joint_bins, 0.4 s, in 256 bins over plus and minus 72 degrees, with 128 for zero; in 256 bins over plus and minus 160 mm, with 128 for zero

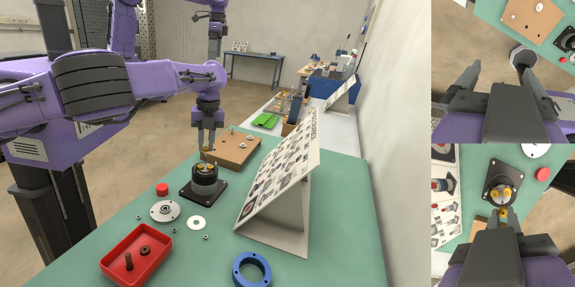R joints 111 10 78 91 80 99 -59, 447 47 157, 0 -1 -100, -97 -26 1, 20. L joints 170 -11 -44 94 48 -105 -11, 392 438 384, 0 0 -100, 0 -100 0, 94. Torso joints 740. Base. Camera 562 -557 488, -12 88 -46, 98 17 7

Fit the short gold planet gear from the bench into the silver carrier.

127 127 128 128 128 127 129 1 128 128 128 128 128 128 128 255 128 128 128 128
